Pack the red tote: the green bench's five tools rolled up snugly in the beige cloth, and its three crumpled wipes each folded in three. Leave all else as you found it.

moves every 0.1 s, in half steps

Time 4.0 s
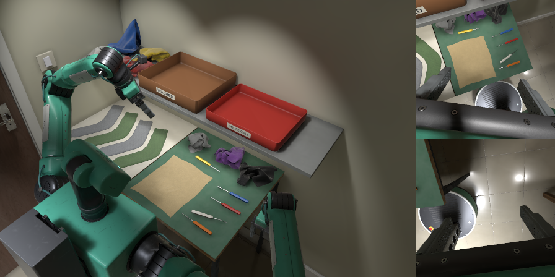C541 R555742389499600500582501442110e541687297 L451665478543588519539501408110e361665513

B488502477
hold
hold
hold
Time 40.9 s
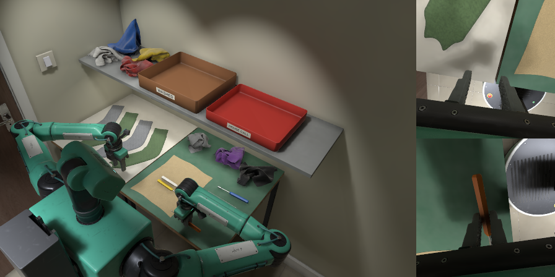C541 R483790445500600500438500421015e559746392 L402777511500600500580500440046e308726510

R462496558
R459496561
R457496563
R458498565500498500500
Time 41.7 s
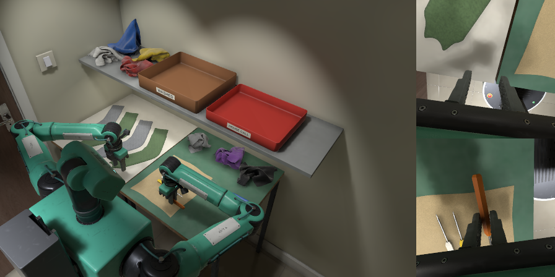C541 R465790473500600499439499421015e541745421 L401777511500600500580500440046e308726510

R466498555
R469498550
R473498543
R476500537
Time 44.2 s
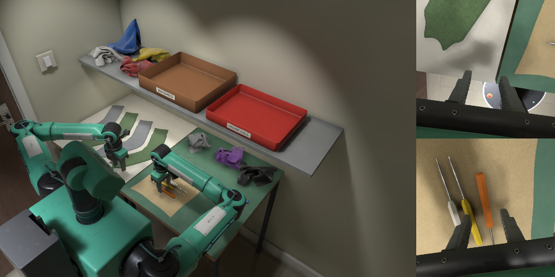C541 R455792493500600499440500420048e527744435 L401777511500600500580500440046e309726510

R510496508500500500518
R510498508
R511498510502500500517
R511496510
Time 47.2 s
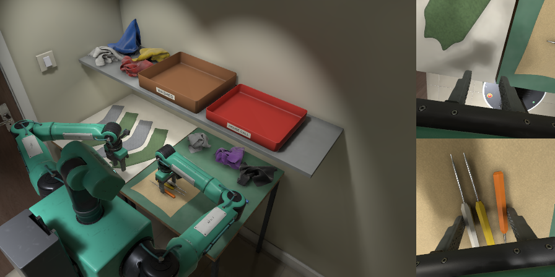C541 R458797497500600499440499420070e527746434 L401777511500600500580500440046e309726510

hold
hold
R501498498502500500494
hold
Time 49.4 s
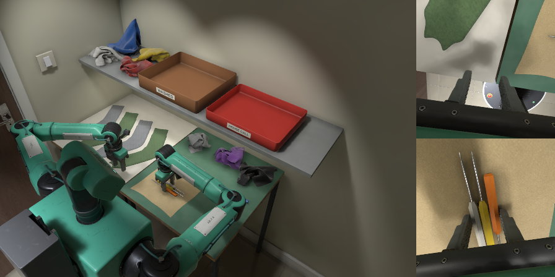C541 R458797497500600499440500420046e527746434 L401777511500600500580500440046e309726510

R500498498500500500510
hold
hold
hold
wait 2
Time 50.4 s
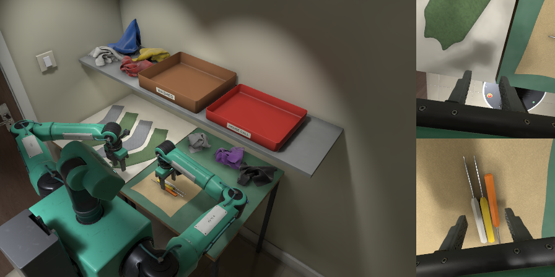C541 R459790497500600499440500420069e528742434 L401777511500600500580499440046e309726510

R526488490
R544490486500500500507
R561492480
R576494474500500500508
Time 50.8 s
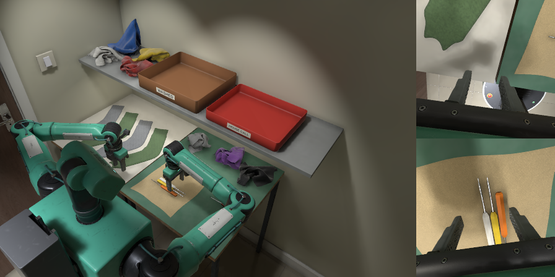C541 R470788494500600499440500420083e534741429 L401777511500600500580499440046e309726510

R590494471
R599494468500498500508
R601496468
R599498468500498500506
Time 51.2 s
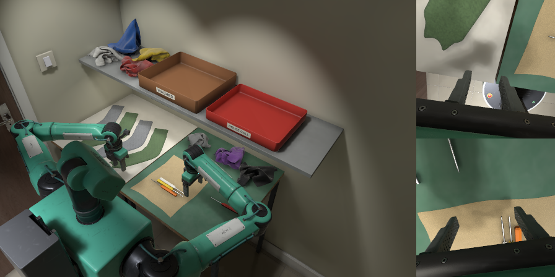C541 R492788487500600499441500419098e547740416 L402777511500600500580499440046e308726510

R594498472
R587498476500500500503
R579500477500498500500
R575504478500498500504
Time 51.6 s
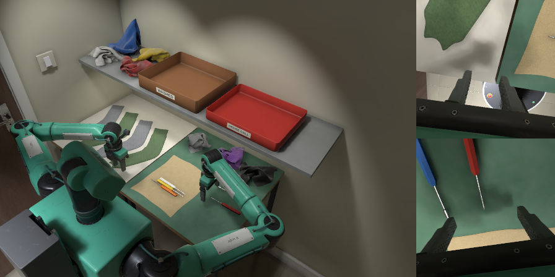C541 R510788482500600499442499419105e556739403 L401777511500600500580499440046e308726510

R574506481
R570506484500498500503
R562508485
R556508487
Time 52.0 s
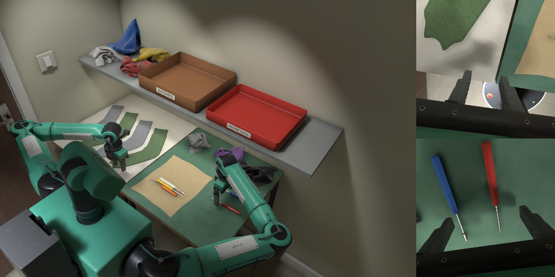C541 R525790479499600499443499418108e560739394 L401777511500600500580500440046e308726510

R553508488501498498500
R545506489
R527504492
hold
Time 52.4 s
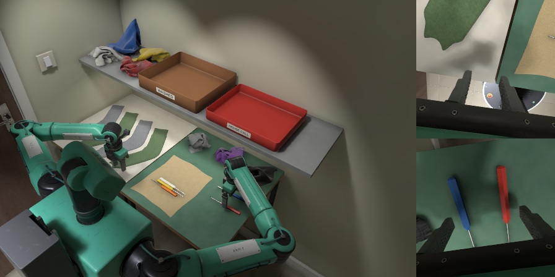C541 R533791478500600500443500417108e562739389 L402777511500600500580500440046e308726510

hold
hold
hold
R501510496
R501520496
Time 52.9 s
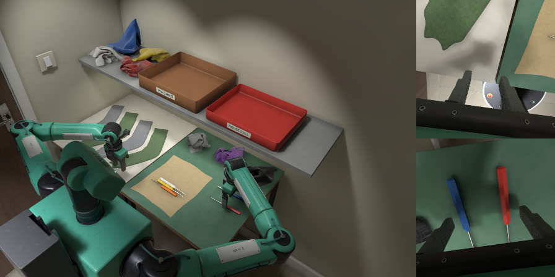C541 R533793478500600500443500418108e562739389 L401777511500600500580500440046e308726510

R501526496
R501524498
R501514496
hold
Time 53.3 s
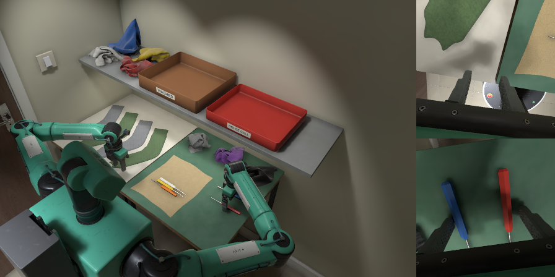C541 R533797477500600500443500418108e562742388 L402777511500600500580500440046e308726510

hold
hold
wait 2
R500498498500500500495
hold
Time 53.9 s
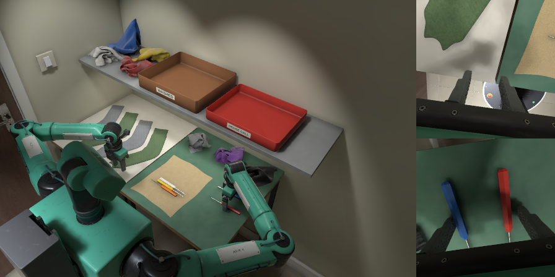C541 R533797477500600500443500418103e562742388 L402777511500600500580500440046e308726510

R500498498500500500496
hold
R500498498500500500495
hold
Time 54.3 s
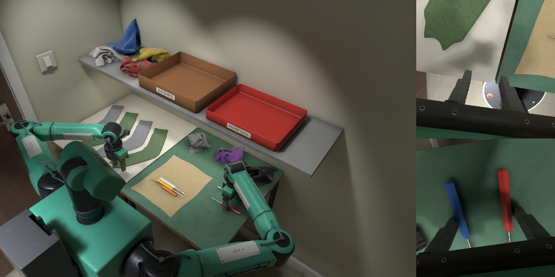C541 R533797477500600500443500418094e562742388 L402777511500600500580500440046e308726510

hold
hold
R500498498500500500495
hold
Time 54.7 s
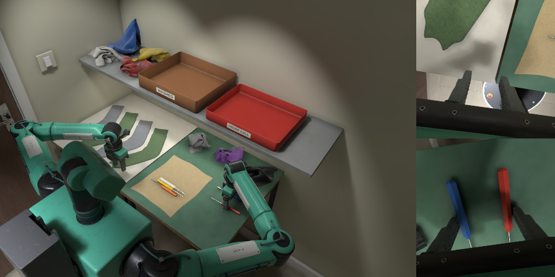C541 R533797477501600499443500418089e562741389 L402777511500600500580500440046e308726510

R501500498500500500495
hold
hold
R500498498
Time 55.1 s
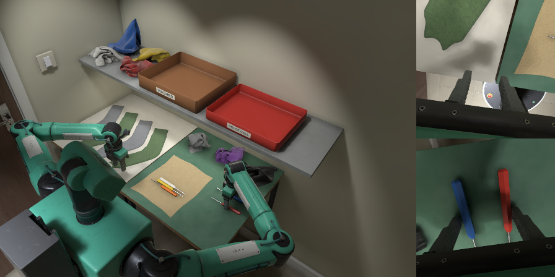C541 R533797477501600499443500418084e562742389 L402777511500600500580500440046e308726510

R500498498500500500495
hold
R500498498500500500495
hold
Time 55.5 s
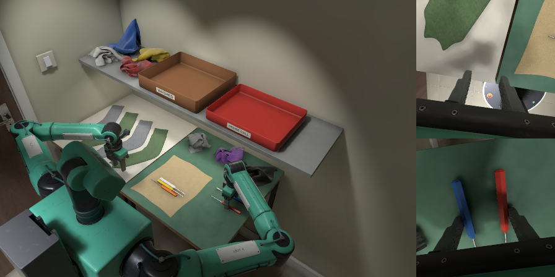C541 R533797477501600499443500418074e562742389 L402777511500600500580500440046e308726510

hold
hold
R500498498502500501495
hold
R501498498500500500495
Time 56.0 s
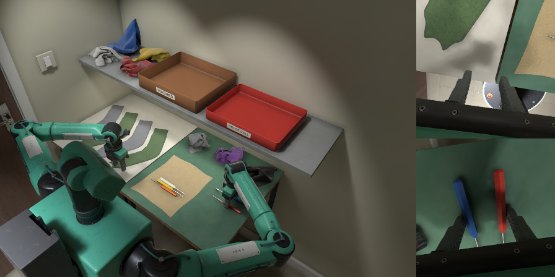C541 R533797477500600500443500418064e562742388 L402777511500600500580500440046e308726510

R500498498
R500498498500500500495
hold
R500498498500500500497
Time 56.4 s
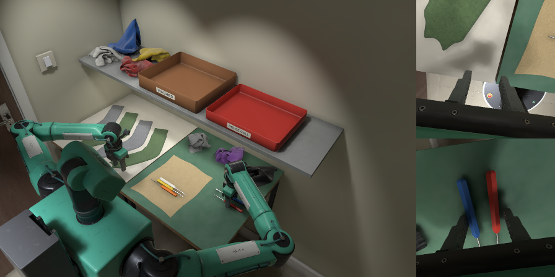C541 R533797477500600500443500418056e562742388 L402777511500600500580500440046e308726510

hold
R500500498500500500495
hold
R500498498500500500497
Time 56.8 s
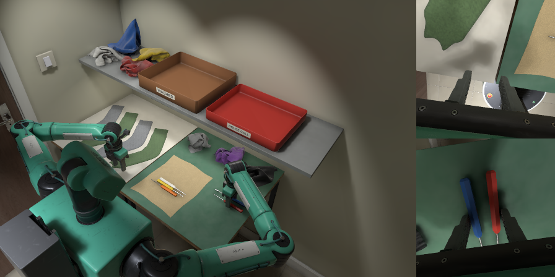C541 R533797477500600499443499418048e562742389 L402777511500600500580500440046e308726510

hold
R501498498500500500495
hold
hold
hold
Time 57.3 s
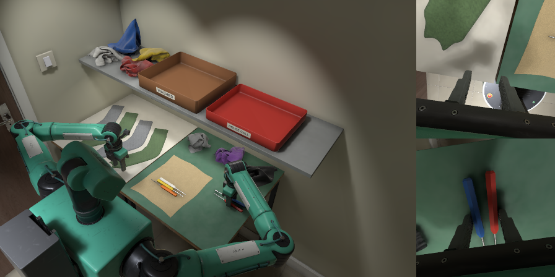C541 R533797477500600499444499417043e562742389 L402777511500600500580500440046e308726510

R500498498502500500495
hold
hold
hold
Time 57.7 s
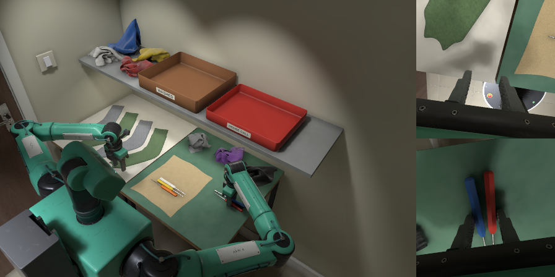C541 R533797477500600500444500417038e562742388 L402777511500600500580500440046e308726510

R500498498500500500495
hold
R500498498500500500495
hold
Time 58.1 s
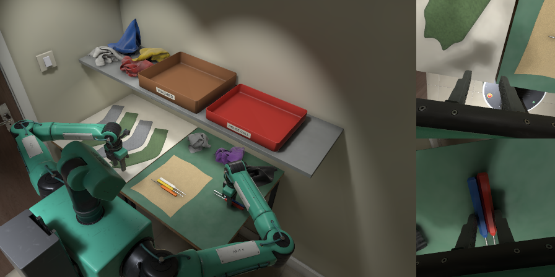C541 R533797477500600500443500417028e562742388 L402777511500600500580500440046e308726510

R500498498500500500495
hold
R500498498500500500495
hold
R500498498500500500495
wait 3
R501498498500500500504
hold
hold
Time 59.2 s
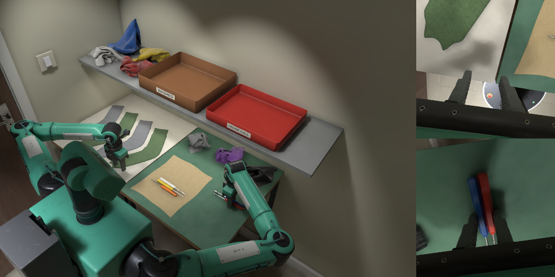C541 R533797477500600499443500417026e562742389 L402777511500600500580500440046e308726510

hold
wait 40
R494482499
R487468499
R484468500
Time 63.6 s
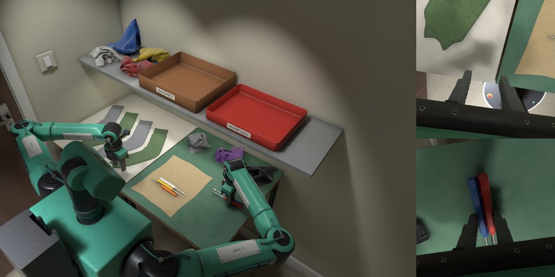C541 R531793478500600499443500418026e562740389 L402777511500600500580500440046e308726510

R482478502
R479484505
R472488504
R464492504500502500500
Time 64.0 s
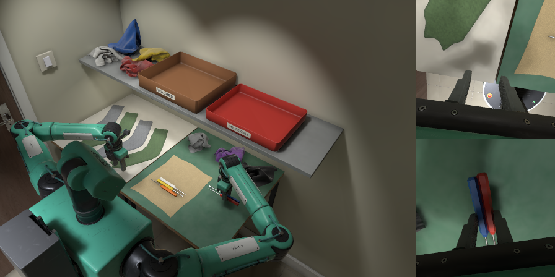C541 R526790479500600499443500418026e561739392 L402777511500600500580500440046e308726510

R460492505
R455492509
R449492510
R445494509
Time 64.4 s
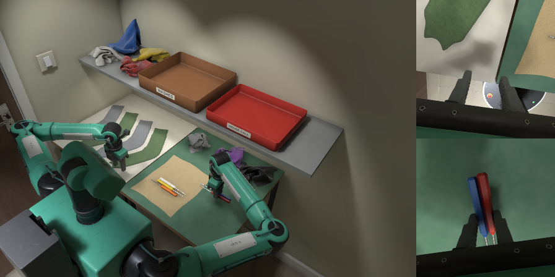C541 R516789481500600499443500418026e559739398 L401777511500600500580500440046e308726510

R440494508500502500500
R437494511
R433494514
R431494514
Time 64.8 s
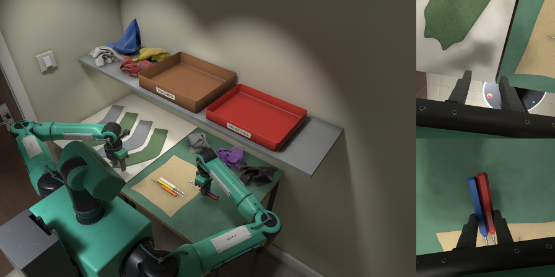C541 R501788484501600499442500419026e554740406 L401777511500600500580500440046e308726510

R429496513
R429496515502502501500
R429496515
R432496516500502500500
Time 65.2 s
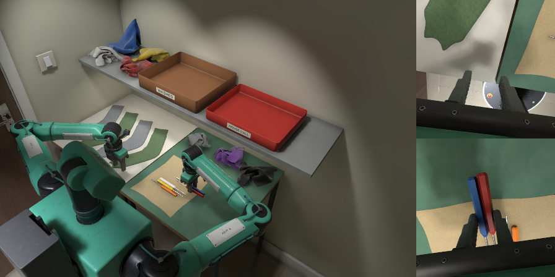C541 R486787488500600500441500419026e547740416 L401777511500600500580500440046e308726510

R434496518
R438496517
R442498516
R444498517
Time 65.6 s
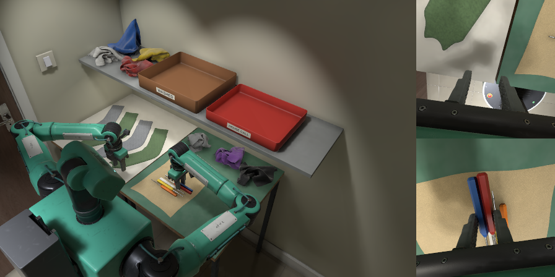C541 R472787492500600499441500419026e539740425 L401777511500600500580500440046e308726510

R447500519500502500500
R447502519
R449506518
R458510514
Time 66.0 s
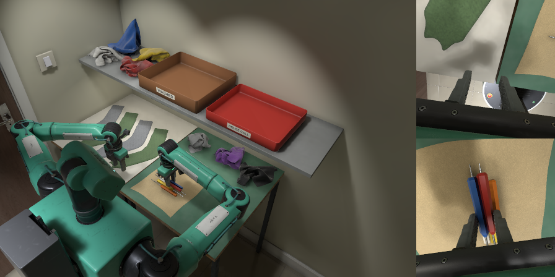C541 R461788496501600499440500420026e530741433 L401777511500600500580500440046e308726510

R471514509
R486520503502502501500
R496524499
R501514498
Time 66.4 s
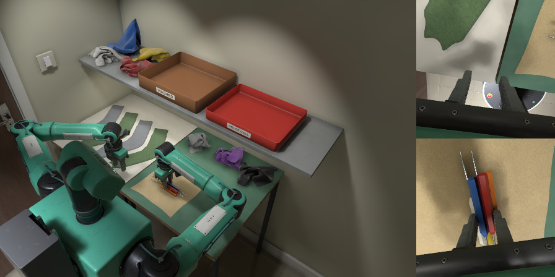C541 R458793497500600500439500420026e527743435 L402777511500600500580500440046e309726510

R501502498
hold
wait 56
R500498498500500500509
hold
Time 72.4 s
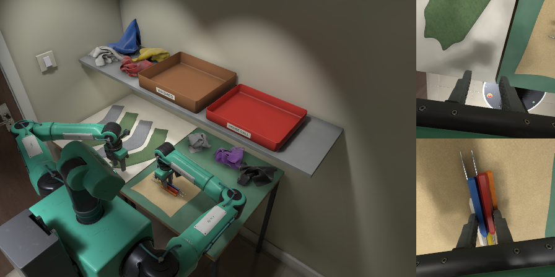C541 R458793498500600500439500420027e527743435 L401777511500600500580500440046e309726510

R500498498500500500510
hold
hold
hold
hold
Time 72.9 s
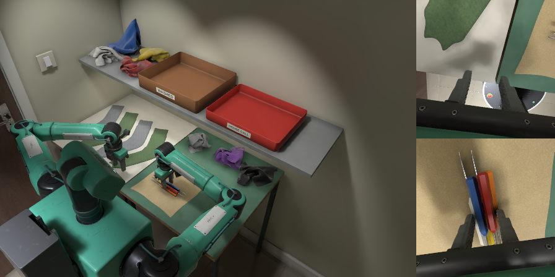C541 R458793498500600500439500420036e527743435 L401777511500600500580500440046e309726510

R501472496e499494502 L503498495
R501448494500498500500e501480504 L505498495
R501454494500492500500e501480504 L506498492
R502474491501486498500 L506500492502500500500
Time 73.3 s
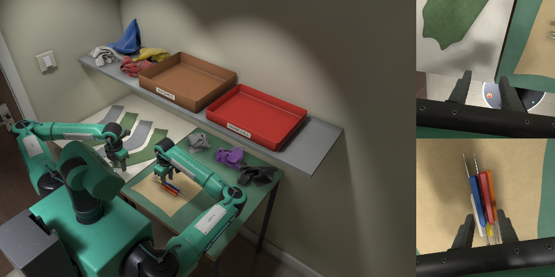C541 R458786497500600500442500419036e527740435 L402778510500600500580500440046e309726511

R505486485501482498500 L508502492503500497500
R506490480501476498500 L510504491505500497500
R508492473501472498500 L512508489507500496500
R510494465503470497500 L513512487507500494500
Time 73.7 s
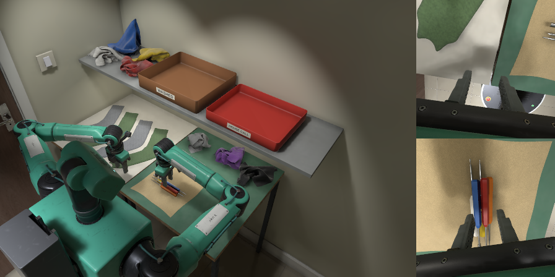C541 R459784493502600501457502410036e530738434 L404779509503600503580500440046e310727512

R511494458503470497500 L513514487507500494500
R512494456501468496500 L513514487507500496500
R512496454501468496500 L515512486505502497500
R512496454501466496500 L517512486503500497497
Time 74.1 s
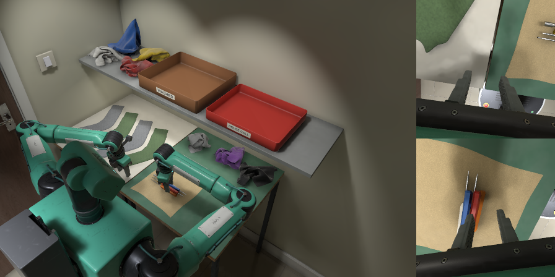C541 R462783484504600504480505402036e536737429 L408782506506599508579500439046e312728513

R508496457501466498500 L517512484503500497500
R505498460503466497500 L515510484503500497500
R502498465503464495500 L515510484
R501500471501464494500 L517510486503500497500
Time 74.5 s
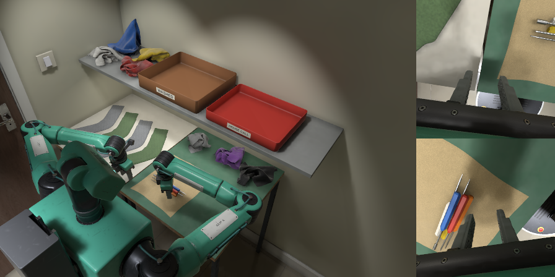C541 R463782476506600508507507400036e540736425 L411785503508599510580500439043e316730515

R500502473498466492500 L517510486
R498504476500466492500 L517510484501500498497e519502512
R498506476501466494500 L517510484503500497500
R499510478501468494500 L517508486
